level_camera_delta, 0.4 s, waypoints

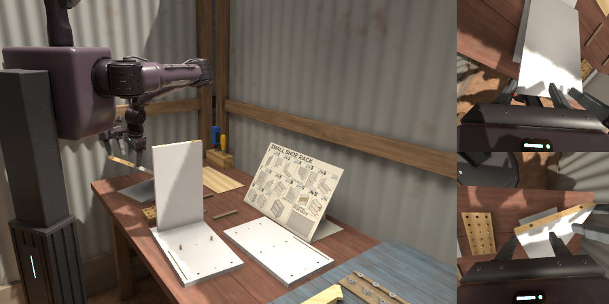R -404 490 1390, -15 97 20, -63 -25 74, 68. L -508 491 1475, 23 97 -10, 86 -25 -44, 68. Base. Camera 711, 0 31 95, 100 -1 0

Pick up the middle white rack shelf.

R486413506507502509497 L506416488494500491497 B500500500
